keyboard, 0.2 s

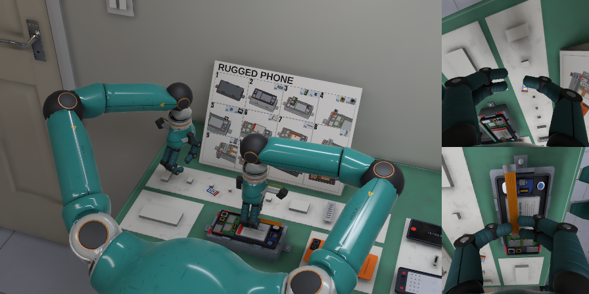R 59 1272 1230, 0 100 -1, -34 -1 -94, 7, tips 0 -13 129, 12 11 130, -12 12 130. L -130 1254 1419, -1 100 0, 64 1 77, 23, tips 0 20 130, 12 -19 131, -12 -20 131. Base. Camera 1331, -1 64 77, 100 2 0

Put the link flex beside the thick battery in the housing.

R> a19 f1 s5 x3
